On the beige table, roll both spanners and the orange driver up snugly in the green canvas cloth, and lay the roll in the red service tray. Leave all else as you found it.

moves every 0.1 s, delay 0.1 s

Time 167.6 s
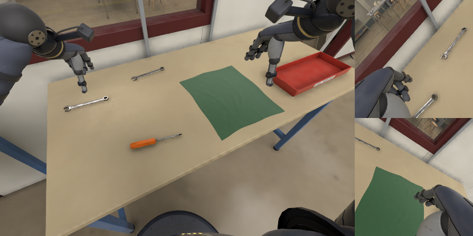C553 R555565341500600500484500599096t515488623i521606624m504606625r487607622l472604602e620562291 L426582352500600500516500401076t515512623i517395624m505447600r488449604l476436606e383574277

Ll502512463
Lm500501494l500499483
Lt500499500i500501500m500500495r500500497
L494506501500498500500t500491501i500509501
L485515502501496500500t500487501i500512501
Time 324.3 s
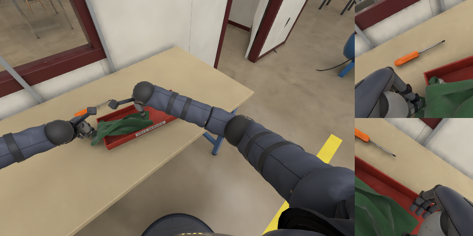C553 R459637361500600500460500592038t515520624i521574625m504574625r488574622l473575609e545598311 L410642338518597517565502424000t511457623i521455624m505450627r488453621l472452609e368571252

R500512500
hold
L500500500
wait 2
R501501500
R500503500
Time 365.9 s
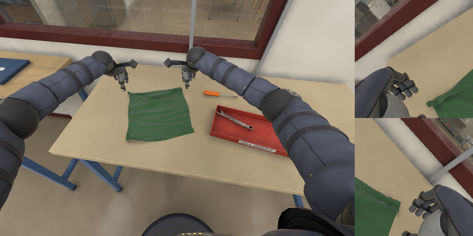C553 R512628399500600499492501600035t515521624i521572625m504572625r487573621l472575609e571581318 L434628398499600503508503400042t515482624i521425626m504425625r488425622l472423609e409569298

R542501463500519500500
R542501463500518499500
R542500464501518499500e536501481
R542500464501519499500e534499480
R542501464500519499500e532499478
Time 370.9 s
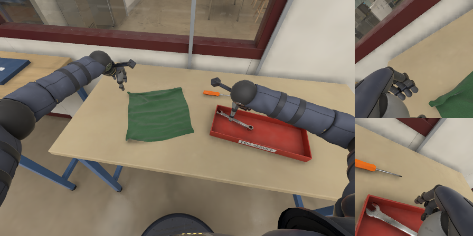C553 R562629356503600503564496577055t515499624i515595627m506544574r490540566l479539560e613583292 L433628398499600503508503400042t515482624i521425626m504425625r488425622l472423609e408569297

R500506502t501511484i500493489
R500506502t501512487i501489483
R499506502500499500500t501513492i501490483
R499506502t500510498i501491491
R500506502t500505499i501490497
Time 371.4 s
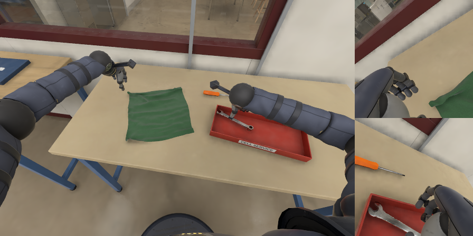C553 R562632357503600503563496577027t516519607i516579610m506544574r490540566l479539560e612584291 L433628398499600503508503400042t515482624i521425626m504425625r488425622l472423609e408569297

R500507501t500501500i501494500
R500507501500499500500t500499500i500495500
R499507502i500497500
R500511501t500502500
R500516500t500500499i500498499
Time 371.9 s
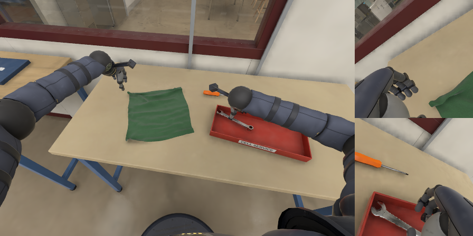C553 R562636358503600503562496578018t517523607i517569608m506544574r490540566l479539560e612585291 L433628398499600503508503400042t515482624i521425626m504425625r488425622l472423609e408569297

R500519500t501504499i501495498m500500498r500501498l500500498
R500519500t500501500i500498500m501500500r500501500l500499500
R500518500t501504499i501496499m500500498r500501498l500500499
R500516499t500500501i499503501m500500501r500500501l500500501
R500510500
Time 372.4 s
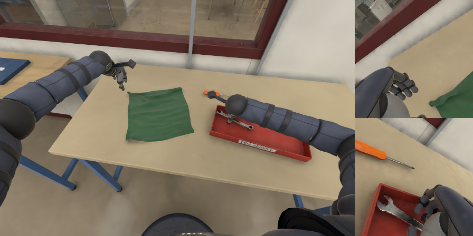C553 R562645359503600503562496578012t517526606i518565607m507543573r490541565l479539559e611589290 L433628398499600503508503400042t515482624i521425626m504425625r488425622l472423609e408569297

Ri499505502
Rt500499500
hold
Ri499504502
R501501502
R502500503e501496502
R503501504
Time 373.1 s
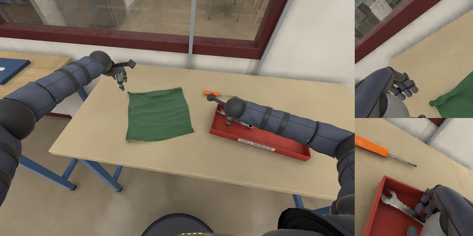C553 R562647359503600504562495578014t517526606i517568607m506543574r490540566l479539559e610590290 L433627398499600503508504400042t515482624i521425626m504425625r488425622l472423609e408569298

R503502503
R501502502
R501503500
Ri500499499
hold
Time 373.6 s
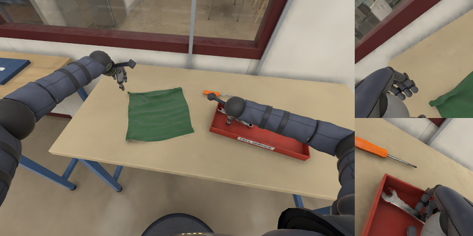C553 R562648360503600504562495578016t517526606i517570609m506543574r490540566l479539559e610589291 L433627398499600503508504400042t515482624i521425626m504425625r488425622l472423609e408569298

hold
Ri500499500
R500502501i500499500
hold
R500502500i500499500
Rt500504500
hold
R500502500t500504500i500501500
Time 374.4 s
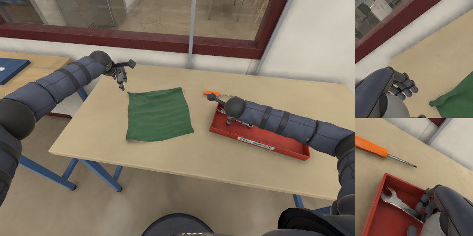C553 R562648360503600504562495578013t517527606i517569608m506543574r490540566l479539559e610589291 L433627398499600503508503400042t515482624i521425626m504425625r488425622l472423609e408569297

Ri500501500
Ri500501500
Rt500501500
Rt500498499i500498499
Rt500500499i500496499m500500497r500500497l500500498
Rl501500497
Rt500502499i500497499m500500497r500500497
Ri500497500m500500497r500500497l501501497
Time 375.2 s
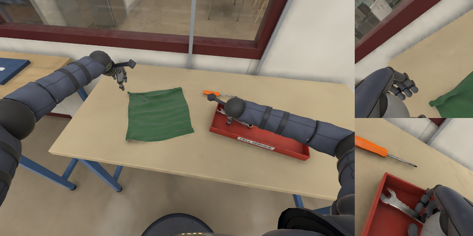C553 R562648360503600504562495578009t517530605i517566607m506543571r490540563l479539557e610589291 L433627398499600503508503400042t515482624i521425626m504425625r488425622l472423609e408569297

Rm500500497r500500497
Rt500501500i500498500m500500497
Rt500502500i500498500m500501498r499501498l500501499
Rt501502500l500501499
Rt501502500i500498500
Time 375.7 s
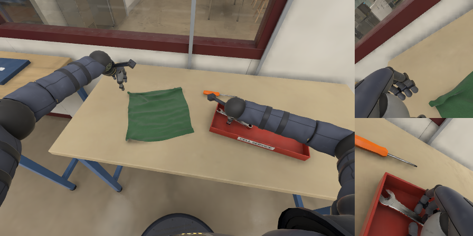C553 R562648360503600504562496578006t517532605i518564606m506544567r490541560l479540555e610589291 L433627398499600503508503400042t515482624i521425626m504425625r488425622l472423609e408569297

Ri500498500m500500499
Rt500502500i500498500
Ri500498500
Ri500498500
Rt500501500i500498500
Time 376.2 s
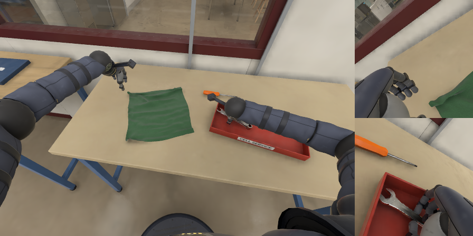C553 R562648360503600503562496578003t518535605i518562606m506544566r490541560l479541554e610589291 L433627398499600503508503400042t515482624i521425626m504425625r488425622l472423609e408569297

R500501500t500501500i500498500
R500502500t500502499i500497499r500501499
Rt500503499i500496499m500500499r500501498l500500499
Rt500503499m500500498l500500498
R499502500r500501498
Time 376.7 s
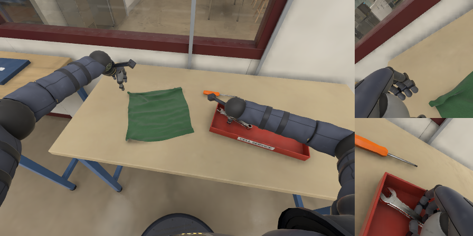C553 R563649360503600503562496578001t518536605i518561606m506544566r490542559l479541554e610589291 L433627398499600503508503400042t515482624i521425626m504425625r488425622l472423609e408569297

Rm500501498r500501498l500501498
R499503500
hold
Rm500500499
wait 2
R500498500
R500495499
R501493499t501503499i501496499
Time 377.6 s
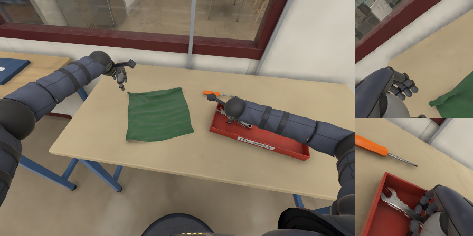C553 R563649360502600503562496578001t518536605i518561607m506545563r490543556l478542551e610589291 L433627398499600503508503400042t515482624i521425626m504425625r488425622l472423609e408569298

R502490499t501504499
R501489499
R501490499i500496498
Rt500504498
R500498500
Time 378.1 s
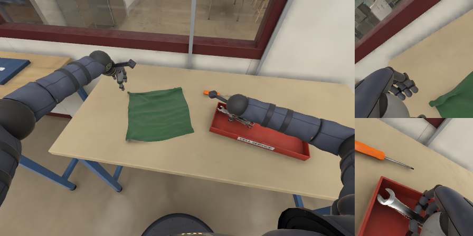C553 R563644359502600503562496578001t518536606i518560607m506545563r490543556l478542551e611588290 L433627398499600503508503400042t515482624i521425626m504425625r488425622l472423609e408569297

hold
hold
R500494499
R500489499
R500485500
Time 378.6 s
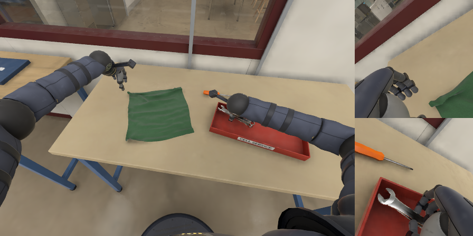C553 R563643359502600503562496578001t518536606i518560607m506545563r490543556l478542551e611587290 L433628398499600503508503400042t515482624i521425626m504425625r488425622l472423609e408569297

R500484500
R500483500
R500484500
R500485500
R500487500
